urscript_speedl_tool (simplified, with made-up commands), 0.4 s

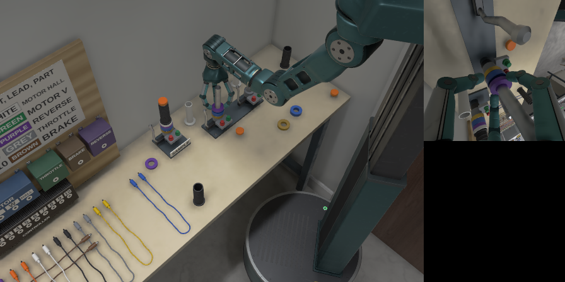R 10 1222 1021, 6 89 -45, 9 -45 -89, 47, tips 0 -30 150, 29 17 152, -28 16 152. Base. Camera 1338, -1 82 57, 100 1 0

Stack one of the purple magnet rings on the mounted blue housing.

speedl(in_tool([0.000, -0.007, 0.015, 0.01, 0.01, 0.00]), a=5)
rq_move(200)
set_thumb([0.000, 0.000, 0.000])
set_index([0.000, 0.000, 0.000])
set_middle([0.000, 0.000, 0.000])
set_base([0.000, 0.000, 0.000])
